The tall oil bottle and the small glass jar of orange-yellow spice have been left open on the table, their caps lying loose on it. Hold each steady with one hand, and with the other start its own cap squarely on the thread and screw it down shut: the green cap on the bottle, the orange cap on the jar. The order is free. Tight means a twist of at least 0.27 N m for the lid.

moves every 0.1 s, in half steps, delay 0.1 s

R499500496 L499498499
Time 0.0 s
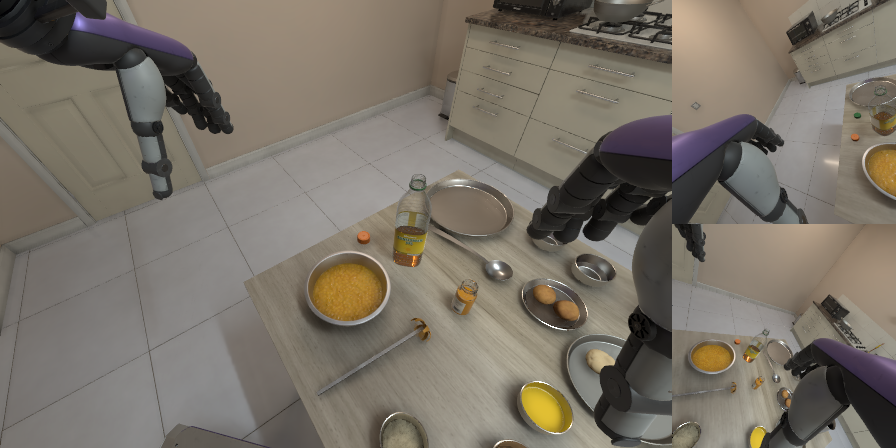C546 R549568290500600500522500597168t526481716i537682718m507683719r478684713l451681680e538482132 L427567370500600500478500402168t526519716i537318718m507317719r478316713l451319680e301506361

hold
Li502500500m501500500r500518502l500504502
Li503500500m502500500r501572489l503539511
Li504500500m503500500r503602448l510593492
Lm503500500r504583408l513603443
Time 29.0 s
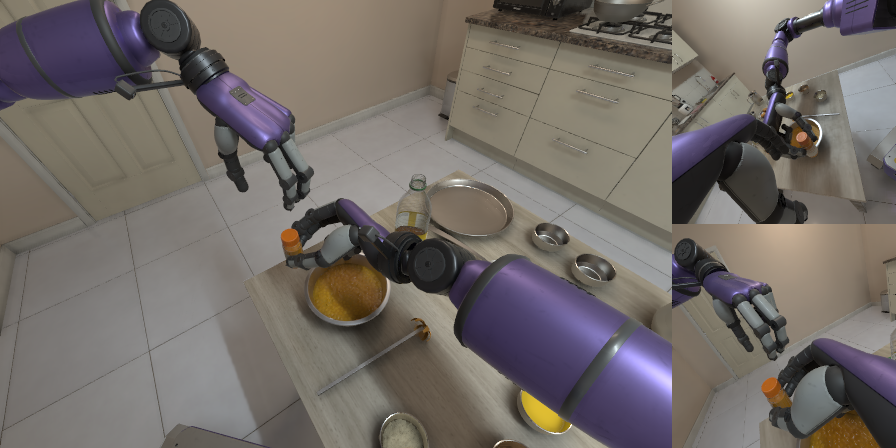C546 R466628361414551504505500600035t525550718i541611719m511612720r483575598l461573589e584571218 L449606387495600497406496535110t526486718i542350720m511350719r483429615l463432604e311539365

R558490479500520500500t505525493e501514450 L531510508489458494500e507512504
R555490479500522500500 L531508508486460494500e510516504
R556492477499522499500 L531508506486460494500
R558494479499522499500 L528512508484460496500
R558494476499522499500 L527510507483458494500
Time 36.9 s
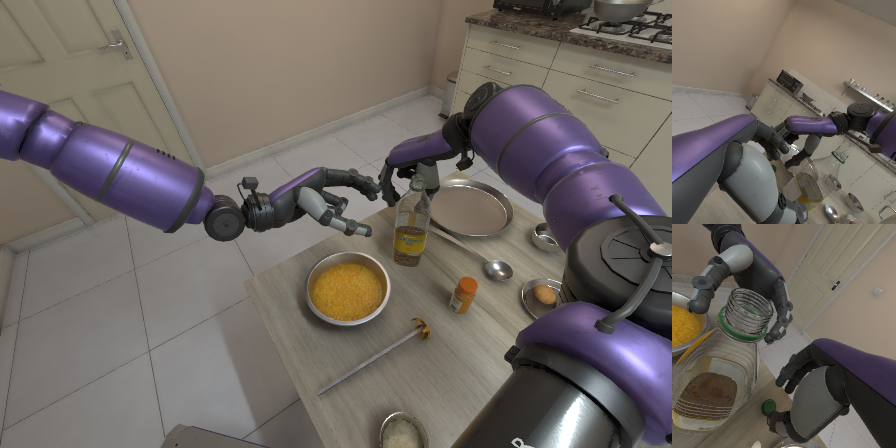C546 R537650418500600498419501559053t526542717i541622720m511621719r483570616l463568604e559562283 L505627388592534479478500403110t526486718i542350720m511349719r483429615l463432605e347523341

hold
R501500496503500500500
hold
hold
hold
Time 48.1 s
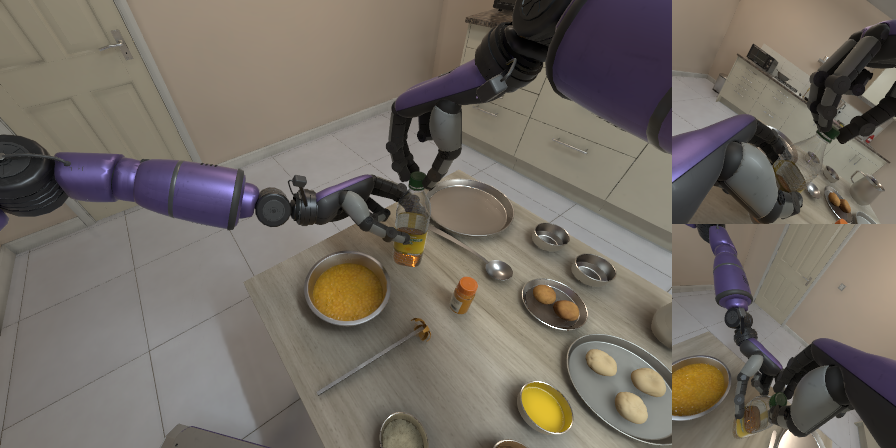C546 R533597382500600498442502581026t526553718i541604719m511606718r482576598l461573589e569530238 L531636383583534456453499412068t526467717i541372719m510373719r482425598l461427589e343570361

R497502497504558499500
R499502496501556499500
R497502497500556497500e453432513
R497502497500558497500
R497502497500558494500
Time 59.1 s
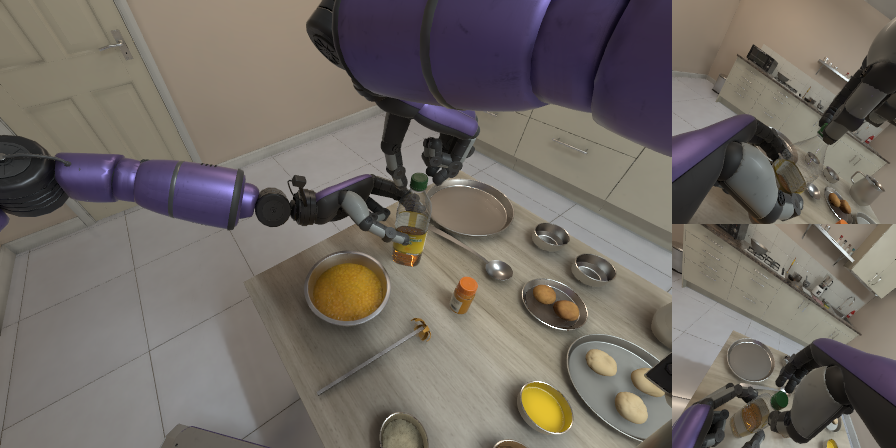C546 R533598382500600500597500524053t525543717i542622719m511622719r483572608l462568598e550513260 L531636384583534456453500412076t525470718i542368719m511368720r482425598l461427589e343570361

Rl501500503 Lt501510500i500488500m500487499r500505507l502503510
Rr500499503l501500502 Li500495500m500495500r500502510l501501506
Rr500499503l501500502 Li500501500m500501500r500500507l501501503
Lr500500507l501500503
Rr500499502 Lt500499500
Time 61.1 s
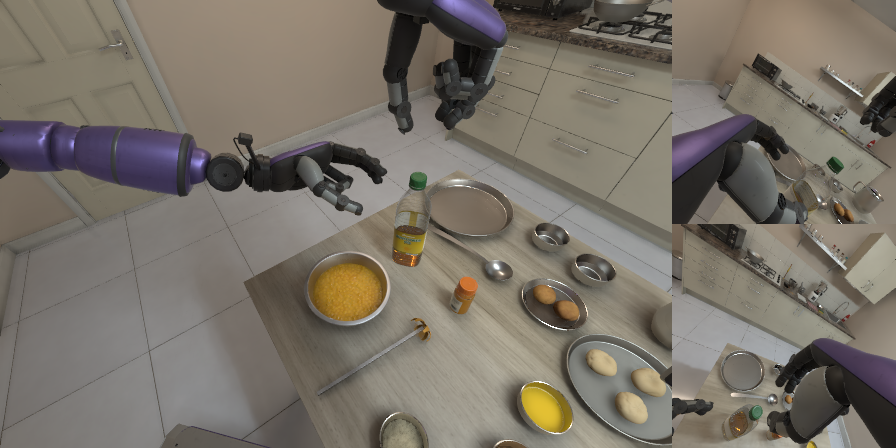C546 R532565382499600500597501524054t526542717i542621719m511622719r483570616l463569605e543502257 L505618397583535457454500411110t526486718i542350719m511350719r483430616l463432604e317557368

hold
hold
hold
hold
hold
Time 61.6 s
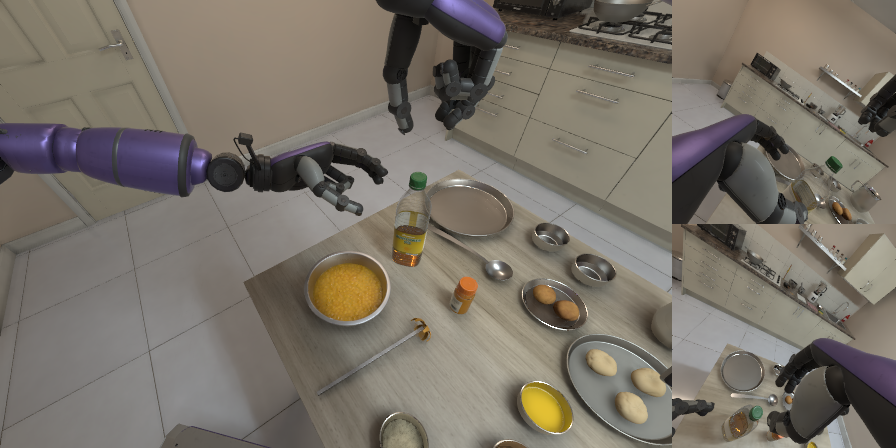C546 R533565382500600500597500524054t526542717i542621719m511622719r483570616l463569605e543502257 L506618397583534456453500412110t526486718i542350719m511350719r483430616l463432604e317559369

hold
hold
hold
hold
hold
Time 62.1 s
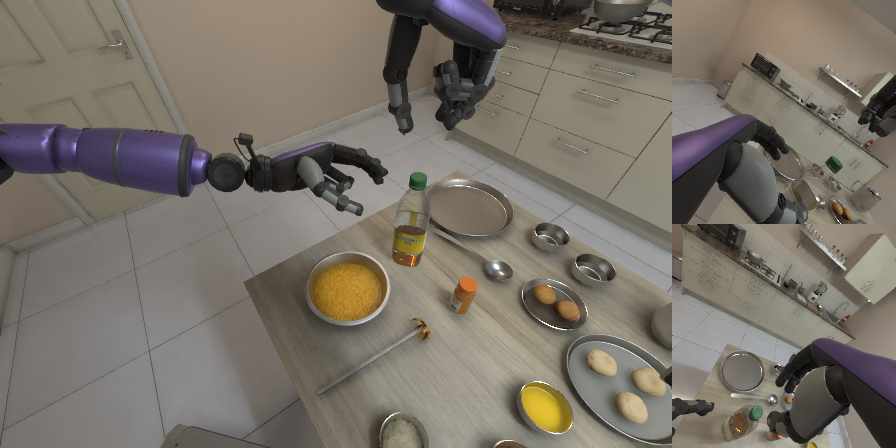C546 R533565382500600500597500524054t526542717i542621719m511622719r483570616l463569605e543502257 L506618397583534456453500412110t526486718i542350719m511350719r483430616l463432604e317559369

hold
hold
hold
hold
hold
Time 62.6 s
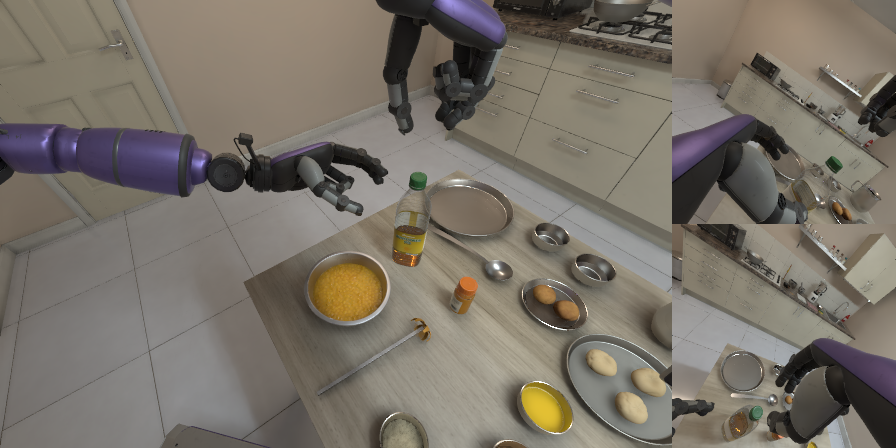C546 R533565382500600500597500524054t526542717i542621719m511622719r483570616l463569605e543502257 L506618397583534456453500412110t526486718i542350719m511350719r483430616l463432604e317559369

done
